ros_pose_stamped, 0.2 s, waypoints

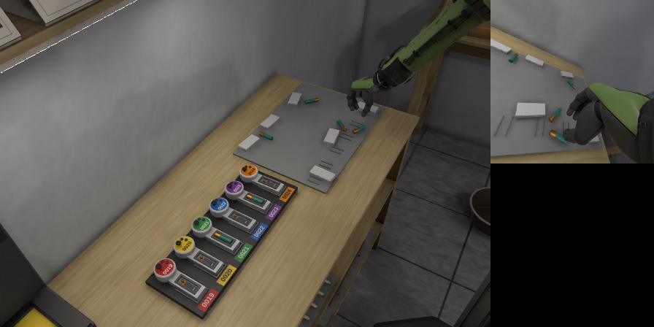R 121 -664 101, 0 0 -100, 41 -91 0, 26, tips 15 26 124, 24 67 125, 6 67 125, -10 40 66. Base. Camera 548 365 918, -4 -72 -70, -99 10 -5
pose: {position: {x: 0.1213, y: -0.6639, z: 0.1009}, orientation: {x: -0.977, y: -0.212, z: 0.002, w: 0.001}}
gripper: {position: 0.0260}
thumb: {thumb_x: 0.0149, thumb_y: 0.0262, thumb_z: 0.1245}
index: {index_x: 0.0238, index_y: 0.0671, index_z: 0.1252}
middle: {middle_x: 0.0062, middle_y: 0.0672, middle_z: 0.1253}
ring: {ring_x: -0.0098, ring_y: 0.0402, ring_z: 0.0656}
base: {forward: 0.0000, left: 0.0000, turn_left: 0.000}

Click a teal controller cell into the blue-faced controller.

pose: {position: {x: 0.1231, y: -0.6628, z: 0.1006}, orientation: {x: -0.977, y: -0.212, z: 0.002, w: 0.000}}
gripper: {position: 0.0263}
thumb: {thumb_x: 0.0150, thumb_y: 0.0261, thumb_z: 0.1244}
middle: {middle_x: 0.0061, middle_y: 0.0678, middle_z: 0.1253}
ring: {ring_x: -0.0098, ring_y: 0.0402, ring_z: 0.0657}
base: {forward: -0.0022, left: 0.0000, turn_left: -0.027}
